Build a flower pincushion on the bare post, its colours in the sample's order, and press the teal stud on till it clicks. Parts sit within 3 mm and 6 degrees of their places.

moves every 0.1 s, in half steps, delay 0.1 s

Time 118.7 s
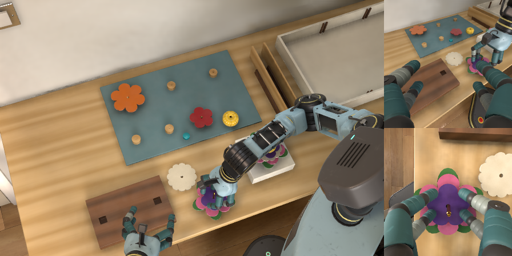C562 R520853381472595487458500591026t519480631i519522631m481527631r481472631e591823435 L479815350517550585598500481081t519549631i519451631m481451631r481549631e507766239

Rt500513495i500479491m500473492r500527492
Rt500518492i500473487m500468487r500532487
Rt500513494i500481490m500468487
Rt500505497i500491495
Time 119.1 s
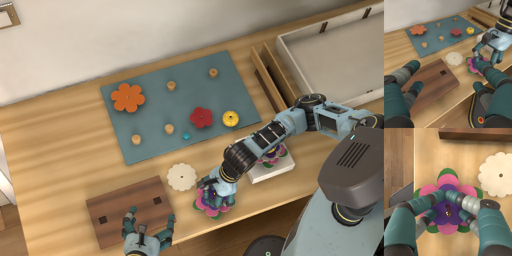C562 R520853381472595487458500591000t519492626i519503624m481526631r481474631e591823436 L479815350517550585598500481081t519549631i519451631m481451631r481549631e507766239

R502498500t500505498i500493496
R502494500
R502488500
R504478502t500509497i500489495m500476489r500523490
R504466502t500508498i500491497m500489496r500510497
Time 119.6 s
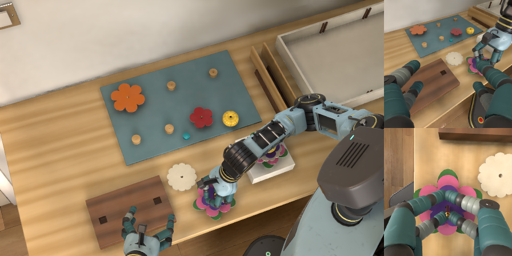C562 R520853381473595487458500591000t519491626i519503624m481505625r481494624e591823436 L479815350517550585598500481081t519549631i519451631m481451631r481549631e507766239

R502456500t500492504i500510506m500509505r500491505
R502452500t500492504i500513506m500511506r500490506
R502452500
R502456500
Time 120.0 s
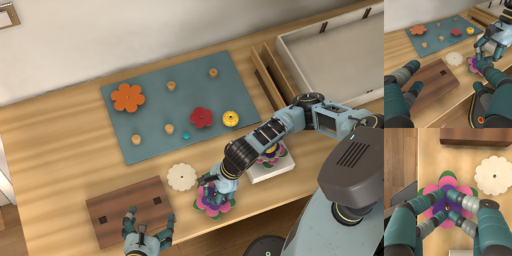C562 R520847381472595487458500591006t519487629i519509628m481510628r481490628e589821436 L479815350517550585598500481081t519549631i519451631m481451631r481549631e507766239

R502468500
R502480500
Rr500499500
hold
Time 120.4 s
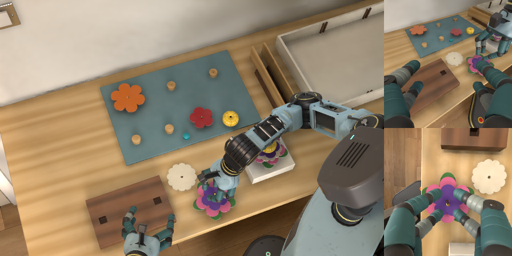C562 R520841381472595487458500591015t519484631i519516631m481516631r481485631e586820436 L479815350517550585598500481081t519549631i519451631m481451631r481549631e507766239

hold
hold
R504506500502500496500t500490500i500510500m500510500r500490500
R504514498504502490500t500478500i500522500m500522500r500478500
R502522498506502484500t500479500i500521500m500521500r500479500
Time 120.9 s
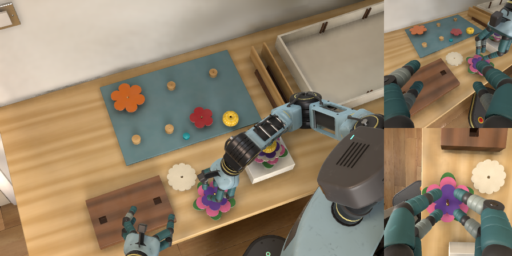C562 R520841381473595487458500591019t519482631i519517631m481518631r481482631e586820436 L479815350517550585598500481081t519549631i519451631m481451631r481549631e507766239

R500526498508504480500e468486492
R500528498510504478500e462474498
R500528498512504476500e456466500
R500528500512506476500e458468496
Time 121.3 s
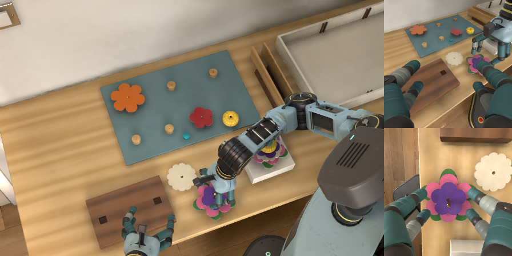C562 R520845380482598491459501591059t519462631i519537631m481537631r481463631e582818434 L479815350516550585598500481081t519549631i519451631m481451631r481549631e507766239

R498528500510506476500e462472492
R500528502508504480500e470478492
R500526500506502486500e478482496
R502524502e488486502
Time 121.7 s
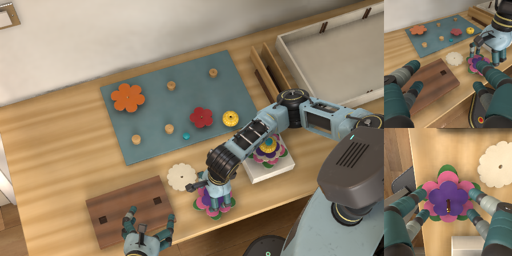C562 R520850380495600498462500592060t519461631i519538631m481538631r481462631e576814433 L479815350516550585598500481081t519549631i519451631m481451631r481549631e507766239

R502522500e494488504
R502520502
R502516500
hold
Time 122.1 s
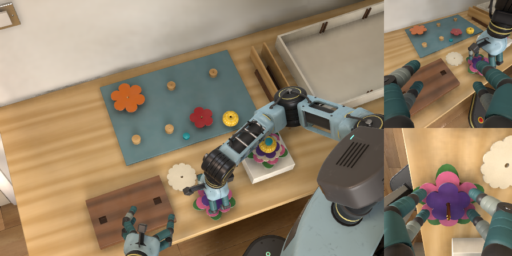C562 R520854380498600499462500593060t519461631i519538631m481538631r481462631e574812434 L479815350517550585598500481081t519549631i519451631m481451631r481549631e507766239

hold
hold
hold
Rt500505500i500495500m500495500r500505500
R502500502
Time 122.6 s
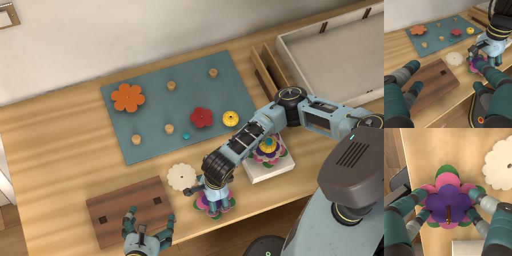C562 R520855380498600499462500593060t519461631i519538631m481538631r481462631e575812434 L479815350517550585598500481081t519549631i519451631m481451631r481549631e507766239

R502502500t500505500i500495500m500495500r500505500
Rt500505500i500495500m500495500r500505500
R502502500t500505500i500495500m500495500r500505500
Rt500505500i500495500m500495500r500505500
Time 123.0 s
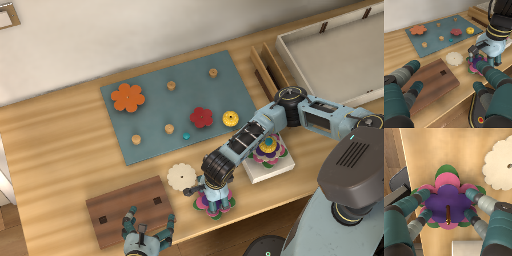C562 R520855380498600499462500593050t519467631i519533631m481534631r481466631e575812434 L479815350517550585598500481081t519549631i519451631m481451631r481549631e507766239

Rt500505500i500495500m500495500r500505500
Rt500505500i500495500m500495500r500505500
Rt500505500i500495500r500501499
Rt500505500i500495500m500495499
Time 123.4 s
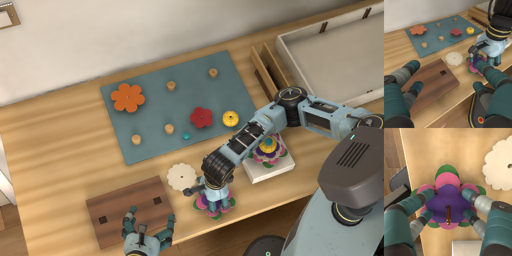C562 R520855380498600499462500593038t519473631i519528631m481533632r481468632e575812434 L479815350517550585598500481081t519549631i519451631m481451631r481549631e507766239

Rt500505500i500495500m500494499
Rt500499500i500495500r500501500
Ri500501500r500500501
R504502500
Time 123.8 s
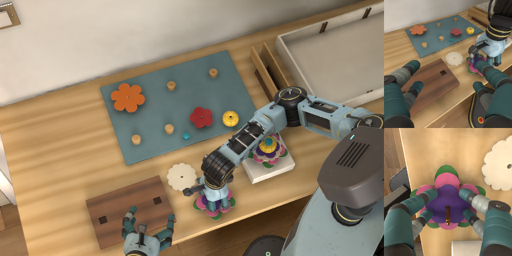C562 R520855381498600499462500593030t519477631i519523631m481532631r481467631e575812434 L479815350517550585598500481081t519549631i519451631m481451631r481549631e507766239

Rt500499500i500502500
Rm500495500
Rt500504499i500494499m500493499r500507499
Rt500512496i500482494m500480495r500520495
Rt500516495i500476491m500474493r500526493
Rt500507498i500487495m500482496r500517496
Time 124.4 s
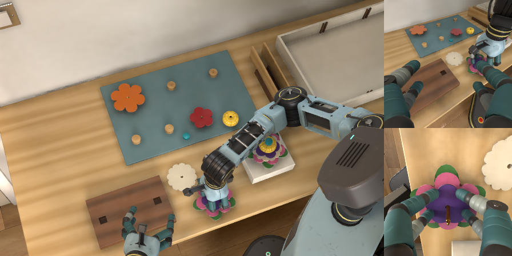C562 R520855381498600499462500593016t519483629i519515629m481529631r481471631e575812434 L479815350517550585598500481081t519549631i519451631m481451631r481549631e507766239

R502500500t500506499i500488496m500481495r500519495
Rt500507498i500486495m500479494r500520495
Rt500508497i500485494m500478493r500522494
R502498500t499509497i500484493m500477493r500523493
R500496500i500483493m500476493r500524493
R500492500t499511496i500482492m500474492r500525492
R502488500
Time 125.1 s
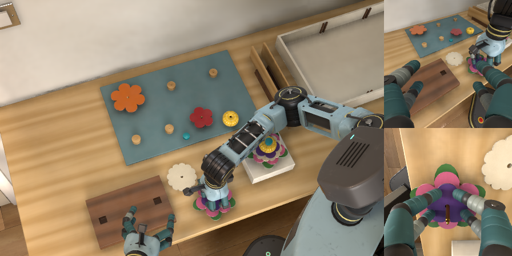C562 R520855381499600499462500593014t519484629i519514629m481528631r481471631e575812434 L479815350517550585598500481081t519549631i519451631m481451631r481549631e507766239

R502484500i500481492m500474491r500526492
R502482500t500512495i500480491m500473490r500527491
R502484500t500509497i500484493m500476492r500523493
Rt500511496i500481492m500474491r500526492
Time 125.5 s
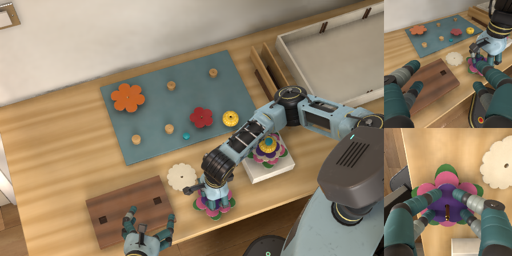C562 R520853381498600499462500593014t519484629i519514629m481527631r481471631e574811434 L479815350517550585598500481081t519549631i519451631m481451631r481549631e507766239

Rt499512495i500480490m500473490r500527491
Rt499509497i500484493m500476492r500523493
hold
hold
R502486500e492484506
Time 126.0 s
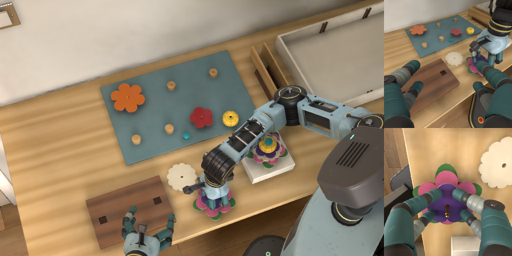C562 R520852381498600499462500593014t519484629i519514629m481527631r481471631e574811434 L479815350517550585598500481081t519549631i519451631m481451631r481549631e507766239

R502472500e486468512
R502460500t500511496i500482492m500475491r500525492e480454516
R502454500t500513495i500479490m500472490r500528491e480448518
R498450506500502500500t500515494i500477488m500469488r500531489e482450516
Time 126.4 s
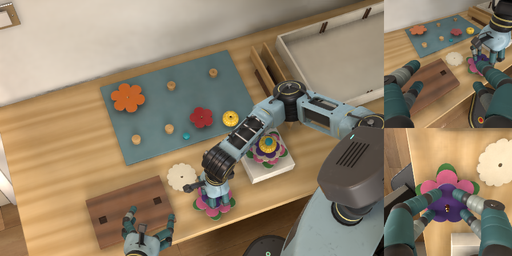C562 R520848381498600499462500593014t519484629i519514629m481527631r481471631e573808435 L479815350517550585598500481081t519549631i519451631m481451631r481549631e507766239

R494448514t499516493i500475486m500467486r500533487e486446518
R478458542500508500500t499513495i500478490m500471489r500529490e496448524
R462472572500516500500t499509496i500484493m500476492r500523493e506456526
R446488598500526502500
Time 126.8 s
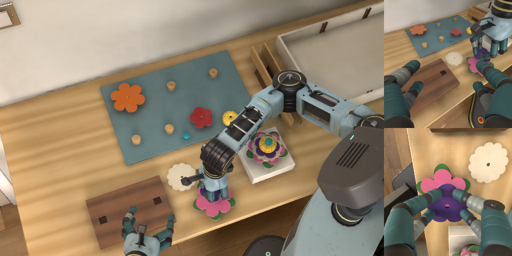C562 R517841384498600500464500593014t519484629i519514629m481527631r481471631e570799439 L479815350517550585598500481081t519549631i519451631m481451631r481549631e507766239

R438498612500532504500
R434504620500538506500t500511496i500482492m500475491r500525492
R432508622500542506500t500513495i500479490m500472489r500528490
R432510624500544506500t500515494i500477488m500469488r500531489
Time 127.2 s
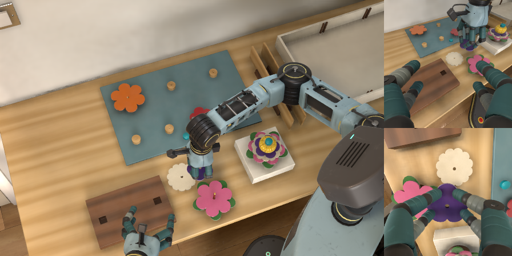C562 R507841401497600499481500598014t519484629i519514629m481527631r481471631e573796442 L479815350516550585598500481081t519549631i519451631m481451631r481549631e507766239

R432510626500544506500t499516493i500475486m500467486r500533487
R434512626502544506500
R436514624502542508500
R438522618502538506500
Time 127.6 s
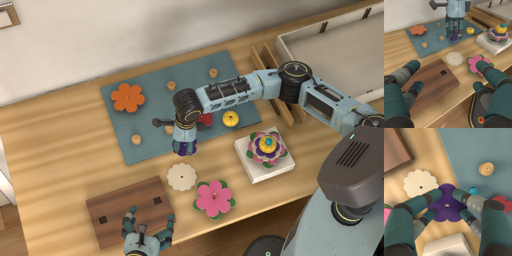C562 R496842420495600500505500600014t519484629i519514629m481527631r481471631e573794443 L479815350516550585598500481081t519549631i519451631m481451631r481549631e507766239

R442532610502532506500
R454542588502524506500
R468550564504516504500
R484548538
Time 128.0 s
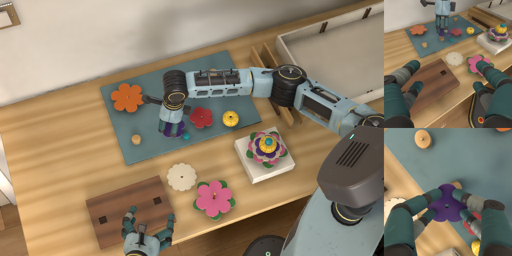C562 R487847437493600501521501598014t519484629i519514629m481527631r481471631e568794439 L479815350516550585598500481081t519549631i519451631m481451631r481549631e507765239

R494542520
R500528508502502502500
Rt500513495i500478489m500471489r500529490
Rt500510497i500484493m500477492r500524493
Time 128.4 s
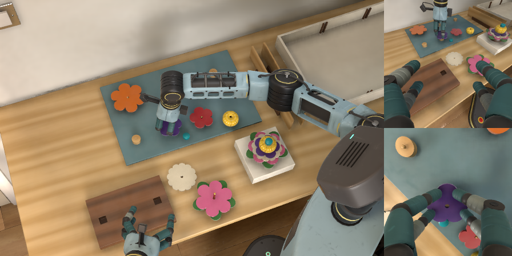C562 R485854440492600502524500597014t519484629i519514629m481527631r481471631e566795436 L479815350516550585598500481081t519549631i519451631m481451631r481549631e507765239

hold
R502500500500500502500
hold
hold
R504502500
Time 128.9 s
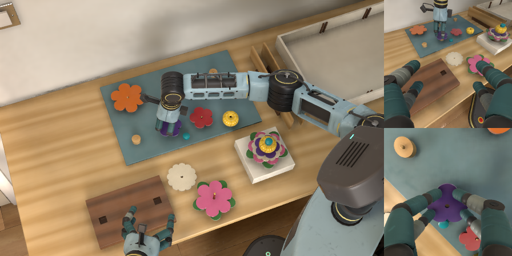C562 R485854440491600502524500597014t519484629i519514629m481527631r481471631e567796436 L479815350517550585598500481081t519549631i519451631m481451631r481549631e507766239

R504506500
R504508500
R504510500
R504510498
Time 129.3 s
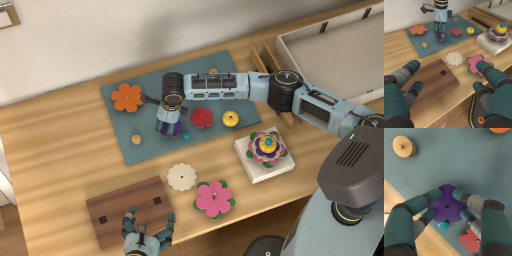C562 R485855440491600502524500597014t519484629i519514629m481527631r481471631e567796436 L479815350517550585598500481081t519549631i519451631m481451631r481549631e507766239

R504510498
hold
hold
hold
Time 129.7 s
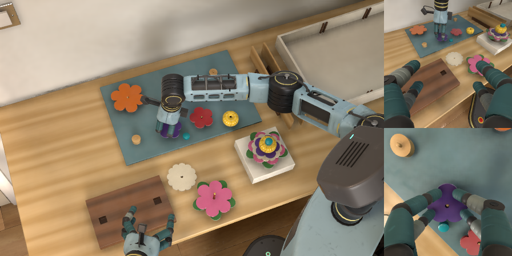C562 R485857440491600502524500597014t519484629i519514629m481527631r481471631e567797436 L479815350517550585598500481081t519549631i519451631m481451631r481549631e507766239

hold
R504502502t499512495i500481491m500473490r500527491
Rt499514494i500478489m500470489r500530489
R502502502t499516493i500475487m500467487r500533487
hold
Rt500514494i500478489m500470488r500530489
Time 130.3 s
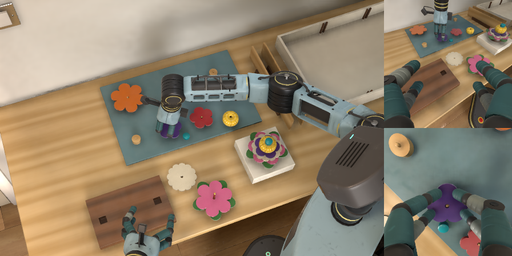C562 R485857440491600502524500597014t519484629i519514629m481527631r481471631e567797436 L479815350517550585598500481081t519549631i519451631m481451631r481549631e507765239

Rt500509496i500484493m500477492r500523493
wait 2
Rt499507497i500487494m500480493r500521494
Rt499494501i500502500m500493498r500508498
Rt500481502i500520502m500508500r500493500
Rt500476502i500527502m500514500r500488500
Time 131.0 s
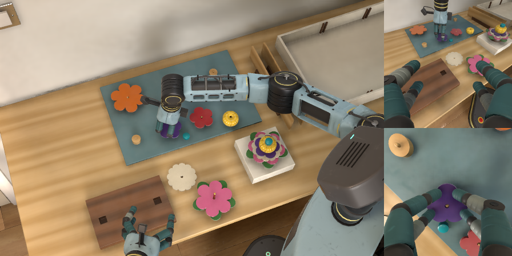C562 R485857440491600502524500597015t519483629i519514629m481527631r481471631e567797436 L479815350517550585598500481081t519549631i519451631m481451631r481549631e507766239

Rt499474501i500531502m500516500r500487500
Rt499489500i500516500m500511500r500490500
Rt500497500i500506500m500504500r500496500
Rt500501500r500499500
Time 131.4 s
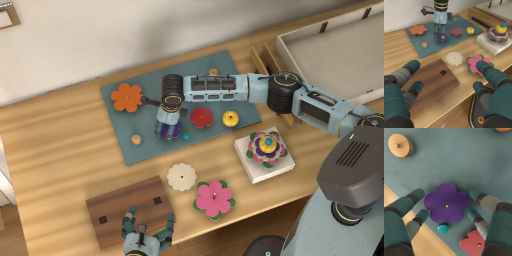C562 R485857440491600502524500597067t518457631i519541631m481541631r481459631e567797436 L479815350517550585598500481081t519549631i519451631m481451631r481549631e507766239

Ri500499500m500499500
Rt500501500r500501500
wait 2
R504480498t500490500i500510500m500510500r500490500
R506460492r500490500
R512444470500500498500
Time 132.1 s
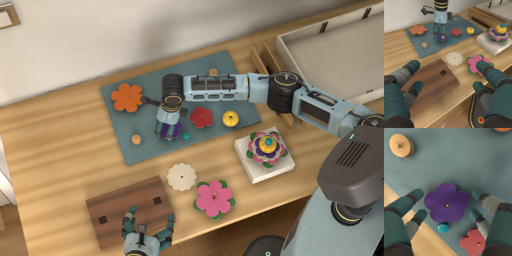C562 R485856440491600502524500597075t519454631i519545631m481545631r481455631e567797436 L479815350517550585598500481081t519549631i519451631m481451631r481549631e507766239

R520442442
R530456412498500494500e506492510
R536474390498500492500e504502502
R540490378498500490500
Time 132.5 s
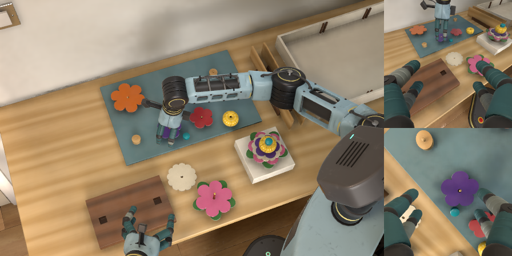C562 R488848431492600502524500597086t519449631i519551631m481551631r481449631e568795438 L479815350517550585598500481081t519549631i519451631m481451631r481549631e507766239

R540502376496498490500
R538510380
R536518390496500492500
R530528408
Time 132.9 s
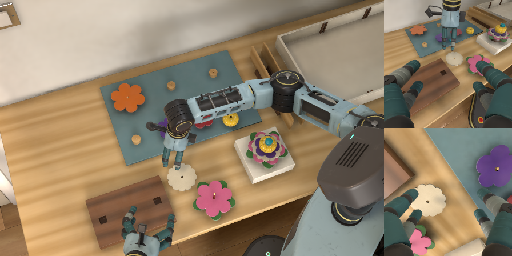C562 R493848412497600501524500597086t519449631i519551631m481551631r481449631e568797437 L479815350517550585598500481081t519549631i519451631m481451631r481549631e507766239

R524536428498500496500
R518538452
R512536474
R508524488
